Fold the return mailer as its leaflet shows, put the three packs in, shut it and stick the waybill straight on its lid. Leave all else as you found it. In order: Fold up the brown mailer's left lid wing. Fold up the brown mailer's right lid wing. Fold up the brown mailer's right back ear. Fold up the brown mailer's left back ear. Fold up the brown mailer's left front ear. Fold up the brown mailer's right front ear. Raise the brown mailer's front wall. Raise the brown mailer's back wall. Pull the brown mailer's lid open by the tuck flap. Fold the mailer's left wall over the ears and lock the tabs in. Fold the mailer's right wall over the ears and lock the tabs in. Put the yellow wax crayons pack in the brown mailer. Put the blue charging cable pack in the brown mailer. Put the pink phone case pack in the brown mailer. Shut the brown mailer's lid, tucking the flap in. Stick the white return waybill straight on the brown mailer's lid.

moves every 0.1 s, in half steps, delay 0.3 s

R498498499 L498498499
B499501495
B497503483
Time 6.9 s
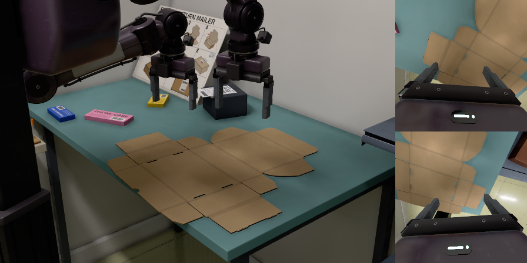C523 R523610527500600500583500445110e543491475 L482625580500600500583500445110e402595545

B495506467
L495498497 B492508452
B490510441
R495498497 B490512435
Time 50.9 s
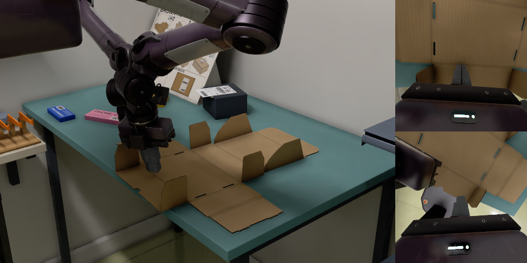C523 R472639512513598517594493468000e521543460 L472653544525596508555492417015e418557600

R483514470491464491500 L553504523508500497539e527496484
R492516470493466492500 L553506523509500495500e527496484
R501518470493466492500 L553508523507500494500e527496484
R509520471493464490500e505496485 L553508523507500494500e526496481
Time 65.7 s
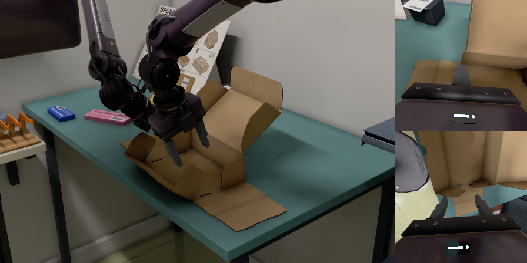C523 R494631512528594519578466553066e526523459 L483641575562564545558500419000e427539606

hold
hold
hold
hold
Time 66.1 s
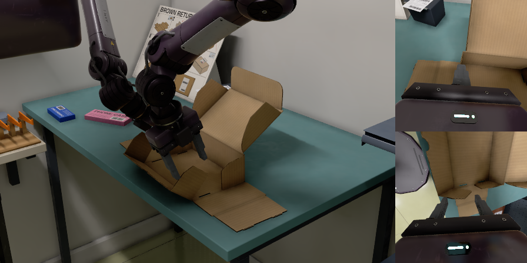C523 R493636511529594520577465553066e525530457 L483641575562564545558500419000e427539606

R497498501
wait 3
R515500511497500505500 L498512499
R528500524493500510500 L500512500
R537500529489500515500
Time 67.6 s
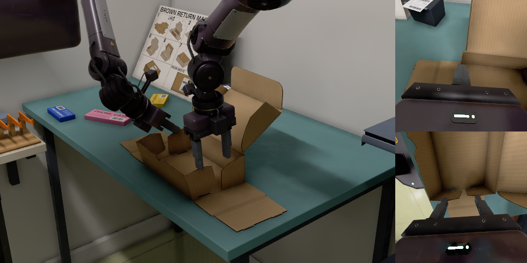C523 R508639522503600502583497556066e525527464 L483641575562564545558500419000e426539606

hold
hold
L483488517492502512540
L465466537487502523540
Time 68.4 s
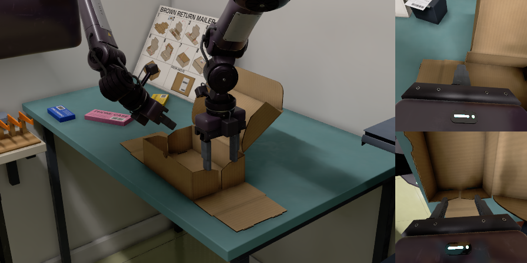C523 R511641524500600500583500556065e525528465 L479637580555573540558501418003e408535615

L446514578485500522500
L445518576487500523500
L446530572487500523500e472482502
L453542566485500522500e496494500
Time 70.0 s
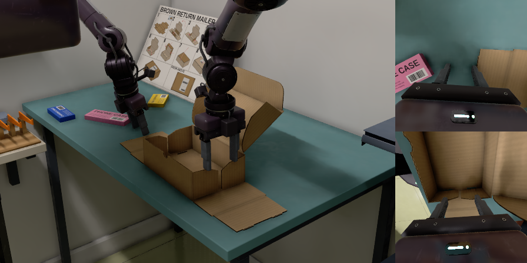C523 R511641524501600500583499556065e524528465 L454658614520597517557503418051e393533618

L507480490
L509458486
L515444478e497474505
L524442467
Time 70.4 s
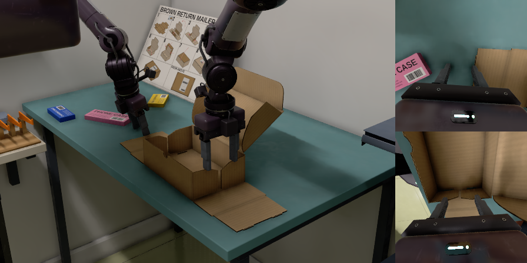C523 R511641524501600500583499556065e524528465 L455658613519597517557503418051e394533618

L525454465
L500496500
L476540537
L477560535
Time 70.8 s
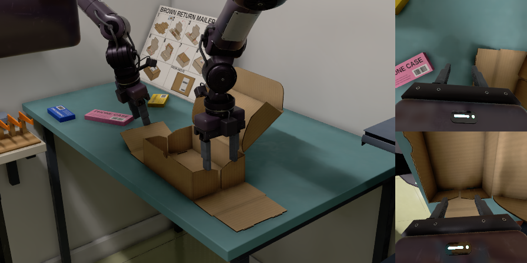C523 R511641524501600500583499556065e525528465 L456648611519597517557504418051e392528619

L489558515
L498534499
L502508496
hold
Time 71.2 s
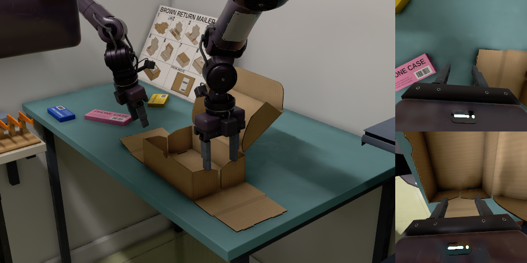C523 R510641524501600500583499556066e525528465 L454655615520597517556503418052e392532618

hold
L508492488494500508500e527496499
L515482478491500515500
L516468479495500511500
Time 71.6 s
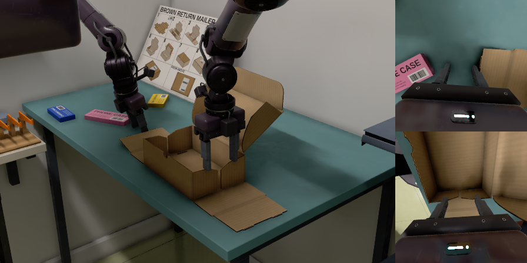C523 R511641524501600500583499556065e525528465 L454658615520597517556503418052e392533618

L517458477496500503500
L522452468
L530452459
L535470450
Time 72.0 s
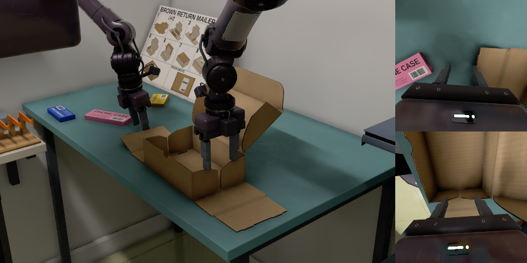C523 R510641524501600500583499556065e525528465 L455653612512598513557504418051e396530618

L539492445497500496500e538506494
L541506440495500496500e544510492
L534512452496500498500
L515542478
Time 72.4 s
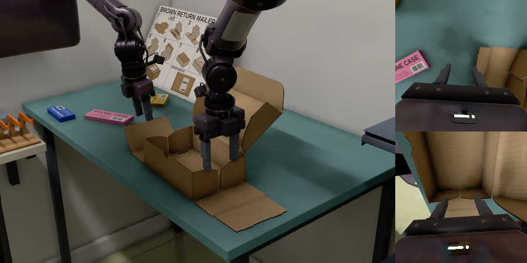C523 R510641524501600500583499556065e525528465 L461644604513598512556502417051e400529618

L496568503
L493530506
L500474496
L511444485e499474506
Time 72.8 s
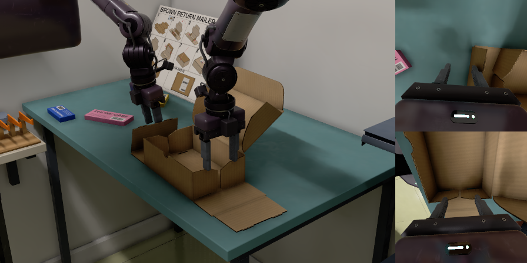C523 R510641524501600501583499556066e525528465 L466651597514599510557500417052e406534616

L519440474e509474504
L529444463e520480500
L535452453501500498500e529490496
L538462447506500492500e529496494
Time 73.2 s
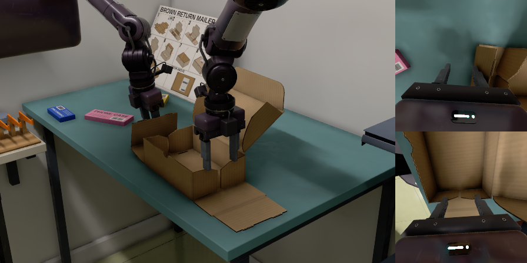C523 R511641524502600501583498556067e525528465 L466646596514599510556500417051e405530617

L539474445510500483500e528502491
L539488445512500479500e534512485
L537500444513500482500e540522481
L535514448513498482500e542532476
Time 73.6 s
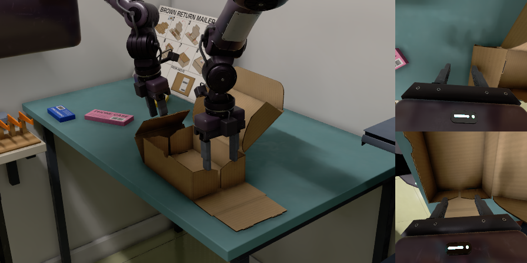C523 R511641524501600501583499556066e524528465 L473637586518598513556500417052e411529616

L530528455513500482500e530544474
L517548473513500482500e507552481
L503566493512500484460e503542484
L496570505507500490460e502534486
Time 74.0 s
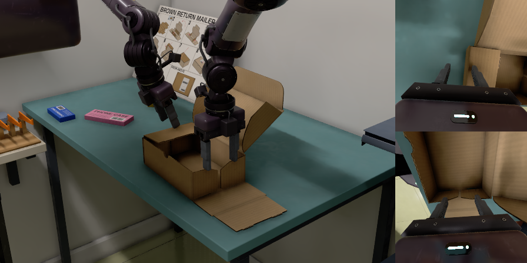C523 R511641524501600501583499556065e524528465 L480637576531593521557500418051e417533612

L495560506504502497460e494534489
L496534505502502501463e492522494
L492510507
L491500509
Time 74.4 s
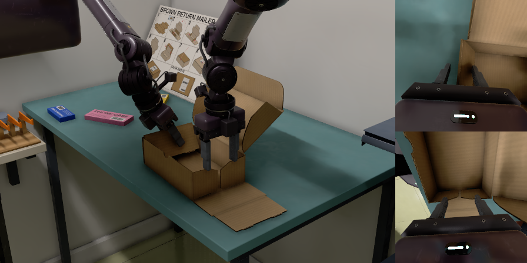C523 R510641524501600501583499556065e525528465 L482651573541587528557500418038e418545608

L492498507
hold
hold
hold
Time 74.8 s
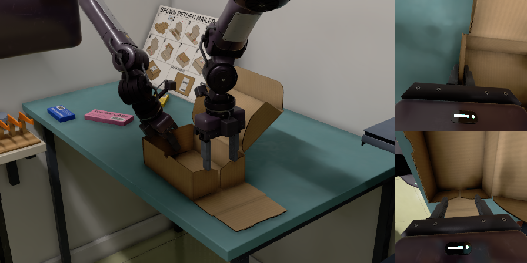C523 R510641524501600501583499556065e525528465 L482653573542587528556500417011e418545608

hold
hold
hold
hold
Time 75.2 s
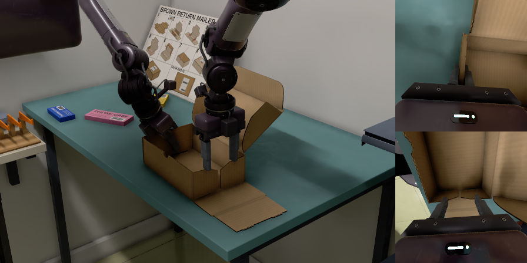C523 R511641524501600501583499556065e525528465 L482653573542587528556500417010e417545608

hold
hold
hold
hold
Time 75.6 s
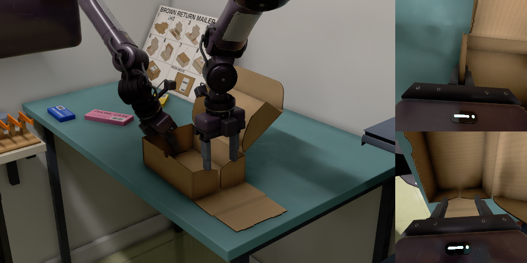C523 R511641524501600501582499557065e525528465 L482653573541587528556500417009e417545608

hold
L497510505
L499520506500500500500
L499526506
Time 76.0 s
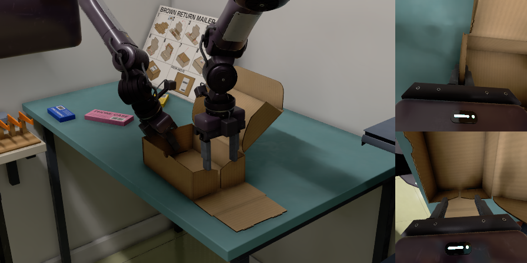C523 R511641524501600501582499557065e525528465 L482653573541587528556500417009e417545608

L499534506
L497538505
L497540505
hold
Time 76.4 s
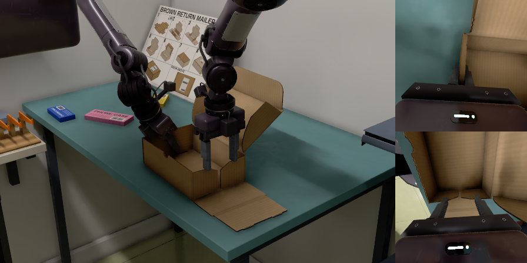C523 R510641524501600501582499557065e524528466 L482654573542586528556500417009e418546607

L499536506500500500512
L499536506504500500500
R497514492 L498538508506500501500
R499494488 L498538510510500502500
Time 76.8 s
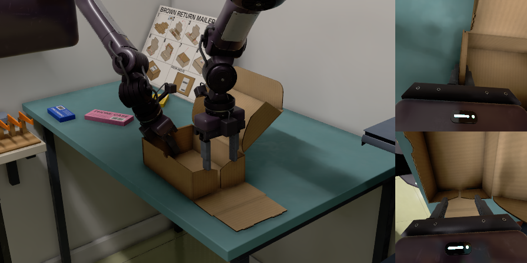C523 R510641524501600501582499557065e524528466 L482655573540587527556500417010e418547607

R503472484497504501487 L499536511515500501500
R513464477503516499500 L502534510512500497500
R522474468505530498500 L503532508
R527488462507536499500 L504524506502498490500e514498493
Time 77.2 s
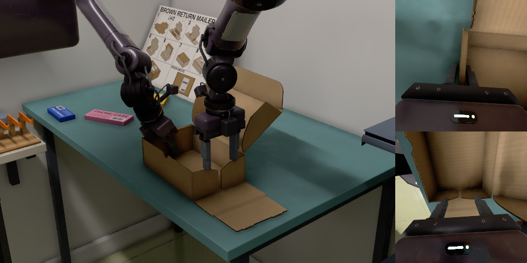C523 R510640523500600500583500556066e525528465 L481656573537589528556503417022e418548606

R529494463507536499500 L506516505498498486487
R530498463505536498500e500492447 L506516507499498488500
R529500463505536498500 L503516508
R529502463508536497500
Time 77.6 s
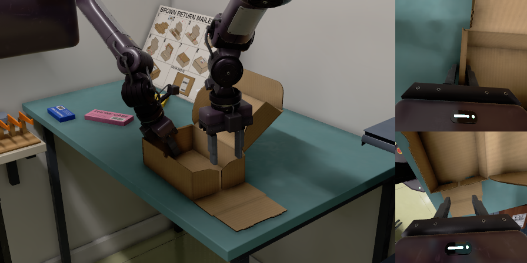C523 R515635515502600504593497536052e526525450 L481656573537589527555502417022e418547607

R530506463506536496500
R530508463505536498500
R530508463507536499500 L501518507504500495500
R530508463507536499500
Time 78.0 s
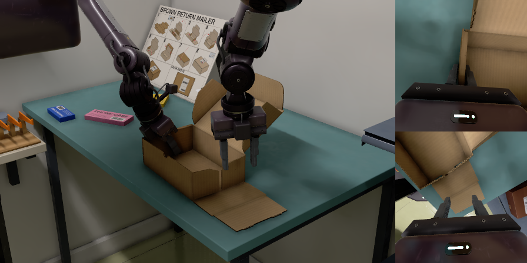C523 R522635506505600508599494508052e525524438 L482656573540588526556500417010e418546607

R530510463505536498500
R531510466506536496500
R529512467506536496500e489500471
R529514467505536498500e490500473
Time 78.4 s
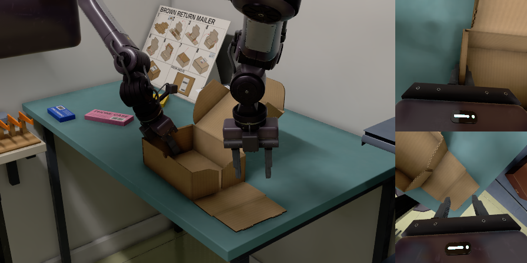C523 R529637498509599511598493480052e522525428 L482656573539588526556500417010e418546607

R529518467507536499500e490504475
R526524468508536497500
R523530473506536496500
R517536483505536498500
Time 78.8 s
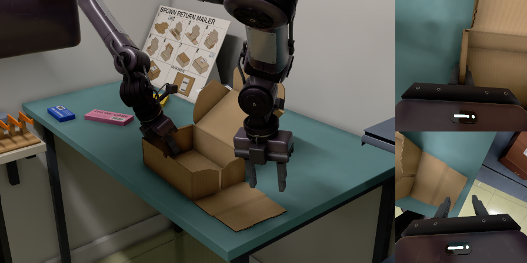C523 R535639491514598512590493456052e520526423 L482656573539588526556500417010e418546607

R508544493505536498500
R504546500506536496500
R502546501506534496500
R500540500504522500500
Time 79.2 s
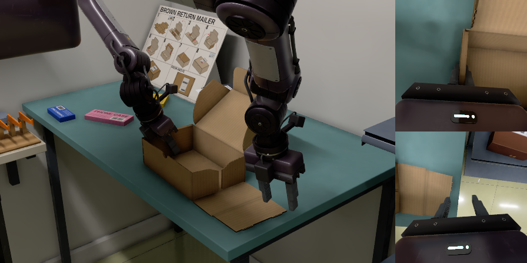C523 R541647485519597513571495430052e519530421 L482656573539588526556500417010e418546607

R499532502
R499518502
R497506501
hold
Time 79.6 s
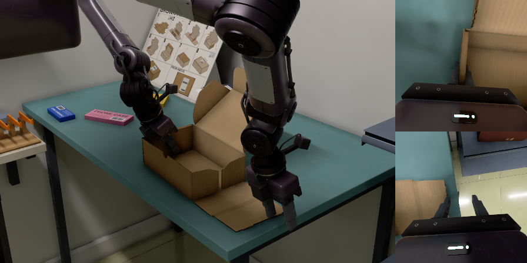C523 R541656485523597512556497417052e518535423 L482656573539588526556500417010e418546607

R497502501498498499500
hold
hold
R494502504
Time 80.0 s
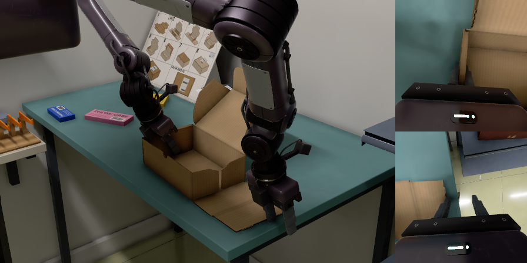C523 R542658485523597513555498417052e518536424 L482656573539588526556500417010e418546607

R491502509e505500513
R490502511
R490498511
R490490511
R490478511
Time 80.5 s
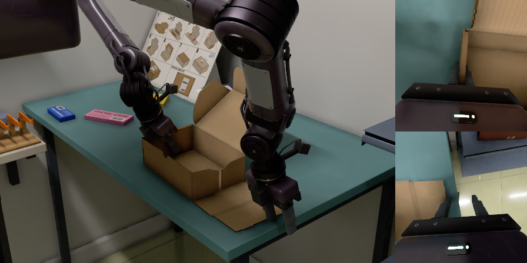C523 R541658485523596512555497417052e519536425 L482656573539588526556500417010e418546607

R488458516
R482444525
R475444535
R476456537
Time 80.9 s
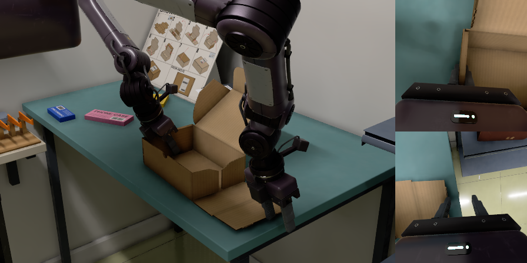C523 R541656486524596511555496417051e519535424 L482656573539588527556500417010e418546607

R500498500
R525540461e494502489
R521562464
R509560486 L501518507
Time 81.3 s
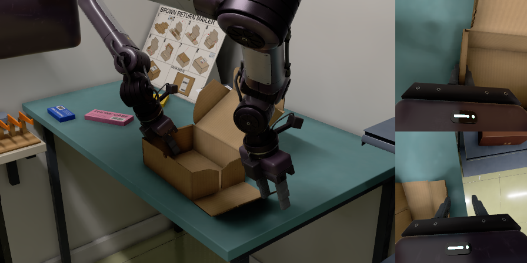C523 R538645490524596512556496417052e519531422 L482656573539588526556500417010e418546607

R498536499500500500500
hold
hold
R500498500
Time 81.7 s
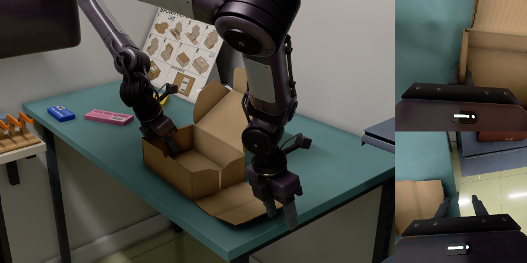C523 R542657484523597512556497417052e518535424 L482656573539588526556500417010e418546607

hold
hold
R501500503
hold
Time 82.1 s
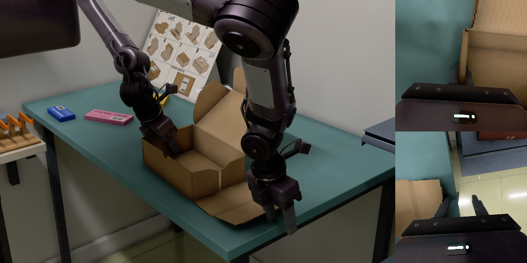C523 R542657484523597512556497417052e518535424 L482656573539588526556500417010e418546607

hold
hold
R492492512494500508500
R487482523491500515500
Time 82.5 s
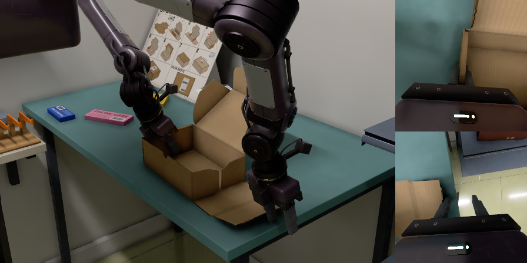C523 R542657484523597512556497417052e518535424 L482656573539588526556500417010e418546607

R489468524493502510500
R485458526
R478452534
R473454543e509484513
